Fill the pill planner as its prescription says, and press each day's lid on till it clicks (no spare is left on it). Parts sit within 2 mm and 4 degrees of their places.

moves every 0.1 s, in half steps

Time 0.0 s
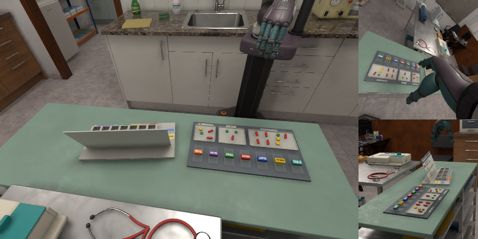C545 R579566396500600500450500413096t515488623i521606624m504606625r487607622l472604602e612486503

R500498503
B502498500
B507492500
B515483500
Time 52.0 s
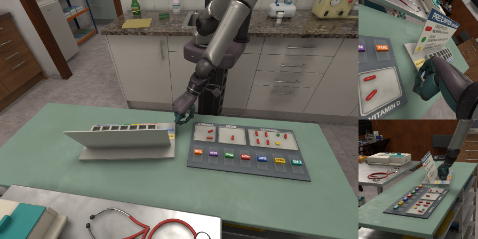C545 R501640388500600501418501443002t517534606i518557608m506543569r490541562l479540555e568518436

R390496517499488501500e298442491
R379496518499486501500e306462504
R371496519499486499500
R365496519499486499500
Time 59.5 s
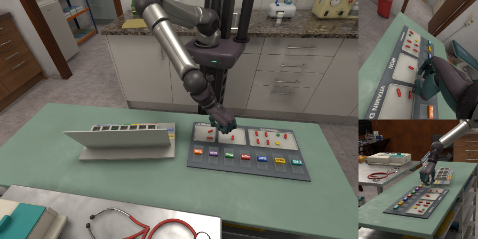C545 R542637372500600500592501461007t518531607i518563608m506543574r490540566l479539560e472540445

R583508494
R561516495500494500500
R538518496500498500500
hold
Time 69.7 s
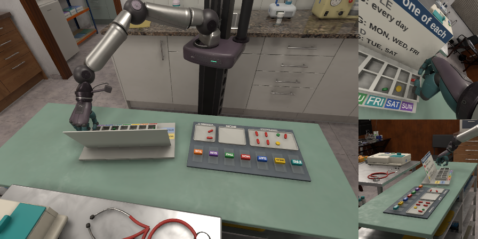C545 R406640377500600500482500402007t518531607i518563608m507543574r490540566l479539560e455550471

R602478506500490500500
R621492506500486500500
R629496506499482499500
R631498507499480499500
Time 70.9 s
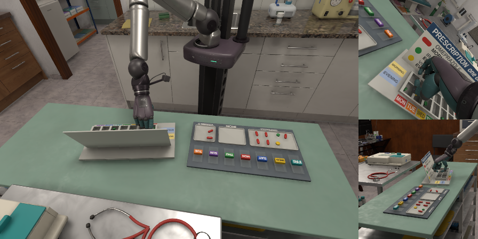C545 R468637379501600498514498401007t518531607i518563608m507543574r490540566l479539560e465527473

R629498508499478499500
R629498508499478499500
R628498507500480500500
R629498506500480500500
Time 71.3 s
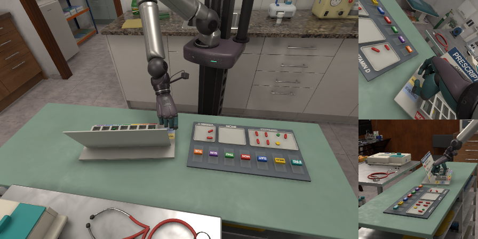C545 R493637380501600497528497404007t518531607i518563608m507543574r490540566l479539560e470522468

R629500506499480499500
R628500507497480500500
R622500507499484499500
R609502507500488500500
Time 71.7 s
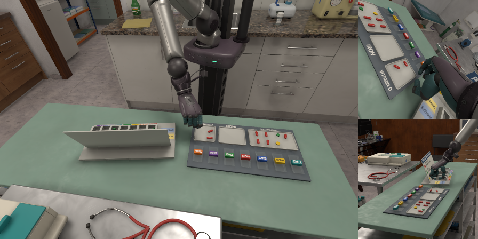C545 R516637381502600496539496408007t518531607i518563608m507543574r490540566l479539560e479518458

R592506508
R568512505
R547518504
R524516503
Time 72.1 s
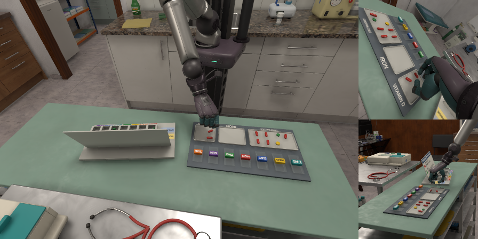C545 R529638381502600497541496409007t518531607i518563608m507543574r490540566l479539560e488516450

hold
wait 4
R499498501
hold
hold
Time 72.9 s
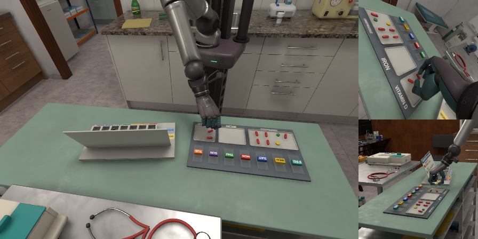C545 R531640381502600497541496409007t518531607i518563608m507543574r490540566l479539560e489516449

R497512503500504500500
R497524503501508501500
R497536503503514503500
R497540500504516504500
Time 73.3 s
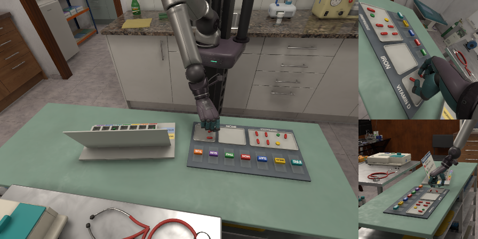C545 R530644381501600498538497407007t518531607i518563608m507543574r490540566l479539560e491517445

R497538500503512503500
R499534501501508501500
R499526501
R500520503
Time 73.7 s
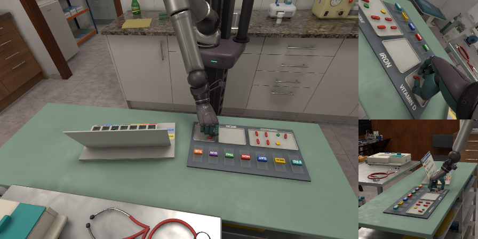C545 R530650381500600499532499405007t518531607i518563608m507543574r490540566l479539560e494520440

hold
hold
R500500503
Rt499505500i500495500
hold
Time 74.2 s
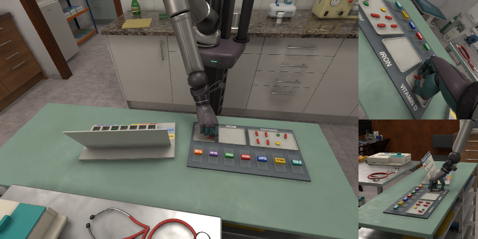C545 R530651381500600499532499405004t517533607i518561608m507543574r490540566l479539560e494521439

Ri501495500
Ri501495500
Rt500497500i500499500
Rt501499498i500498498m500500499r500500499l500500499
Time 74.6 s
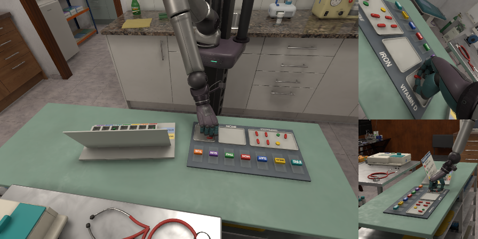C545 R530651381500600499532499405001t517534607i519557608m507543574r490540566l479539560e494521439

Rt501500498m500500497r500500497l500500497
Rt501502499i501497499
Ri500498500m500500497r500500497
Rm500500497r500500497l500500498
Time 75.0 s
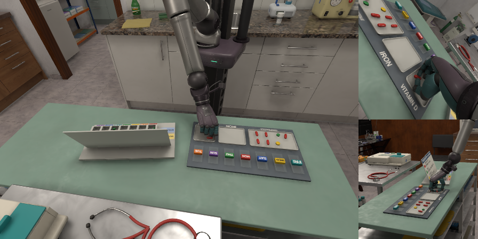C545 R530652381500600499532499405000t518534606i519556607m507543571r491540563l479539557e494521439

Rt500503499i500498499m500500497l500500498
Rm500500497r499501498l500501498
R500496503m500501498
R500488503
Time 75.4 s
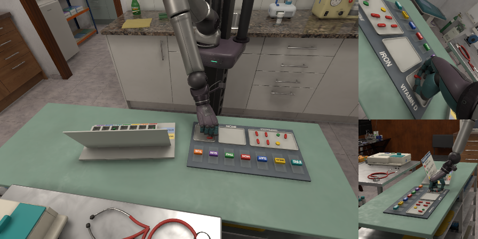C545 R530651381500600499532499405000t518535606i519556607m507544568r490541560l478540555e494521439

R499474501
R496454502
R486442501
R457444500500502500500
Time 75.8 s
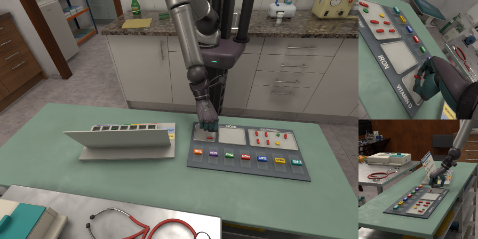C545 R529644381500600499532499405000t518535606i519556607m507544567r490541560l478541555e495516443

R425456494500506500500
R393476493500510500500
R379488491500514500500
R372498493501516499500
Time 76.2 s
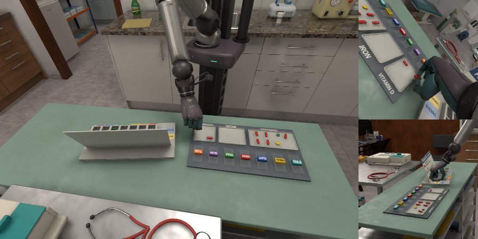C545 R514640380500600499527499404000t518535606i519556607m507544567r490541560l478541555e486515453

R371498492500518500500
R371498492500520500500
R371498492500520500500
R371498494500518500500
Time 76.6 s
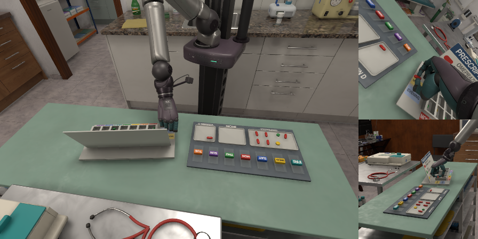C545 R489640378500600500515500401000t518535606i519556607m507544567r490541560l478541555e476520461

R371500494500518500500
R371500497500518500500
R372498496500520500500
R371498497499520501500
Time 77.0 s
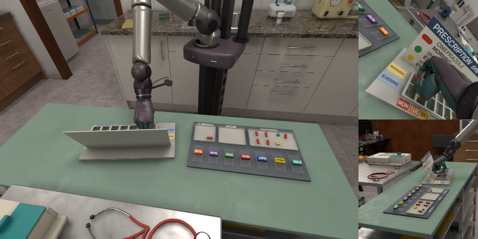C545 R466640377501600500504500400000t518535606i519556607m507544567r490541560l478541555e468526467

R371498497500518500500
R372498499500518500500
R371498500500518500500
R373498501500518503500
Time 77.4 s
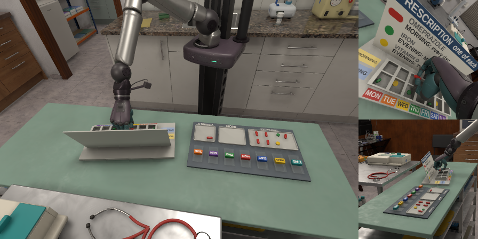C545 R443640377501600500493500400000t518535606i519556607m507544567r490541560l478541555e462532471

R373498501500518503500
R378498501500516500500
R385502499500514500500
R404512500
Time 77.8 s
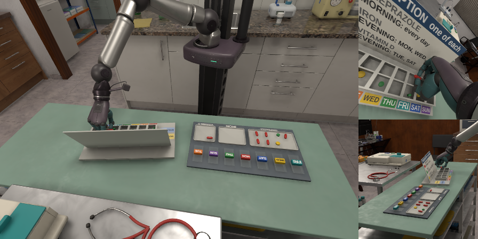C545 R422640377501600500483500401000t518535606i519556607m507544567r490541560l478541555e458540471

R426522501499506501500
R458530502
R482528502
R497520500
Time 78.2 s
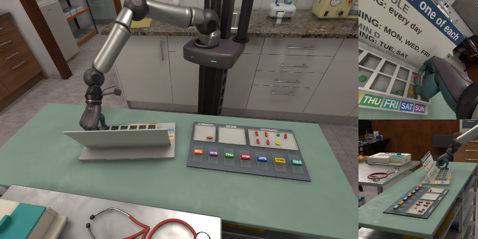C545 R414644377501600500482500402000t518535606i519556607m507544567r490541560l478541555e456548470

hold
hold
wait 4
R503496500
hold
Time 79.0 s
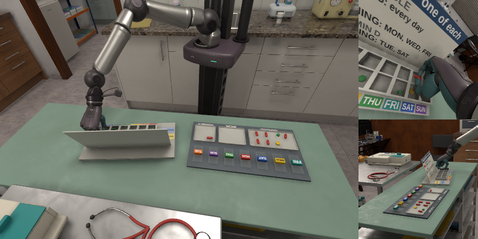C545 R414646377500600500482500402000t518535606i519556607m507544567r490541560l478541555e455549470

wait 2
Rt500502499
Rt500501500i500499500
Rt500499500i500501500
Rt500496500i500503500
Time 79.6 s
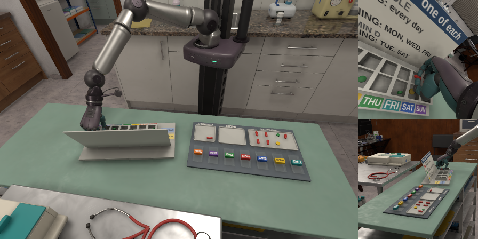C545 R415646377500600500482500402001t518534606i519556608m507544567r490541560l478541555e455549470

Rt500495501i499504499
Rt500497500i499503500
Rt500499500i499504500m500500503r500500502l500500502
Rt500501500m500499505
